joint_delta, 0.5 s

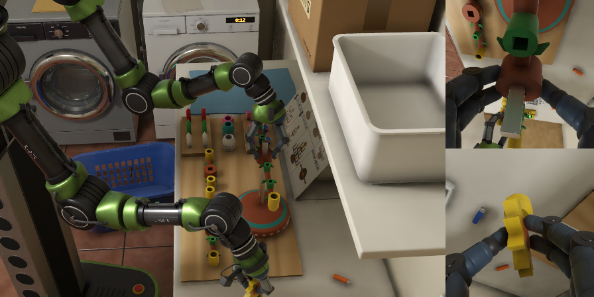R joints 7 19 89 -12 -68 -148, 653 -298 172, 9 13 -99, -82 58 0, 11, tips 0 -15 145, 12 12 146, -12 15 146. L joints -9 22 100 6 -80 -149, 632 63 269, 0 -43 -90, 98 19 -9, 31, tips 0 24 145, 12 -24 146, -12 -24 146. Torso joints 785. Base. Camera 707 -1022 1233, -13 74 -66, 99 17 0

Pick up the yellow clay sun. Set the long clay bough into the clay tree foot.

R500500500500500500489t500519492i500483492m500479490 L500446355507699476485t500480494i500517495m500518495 B500500500
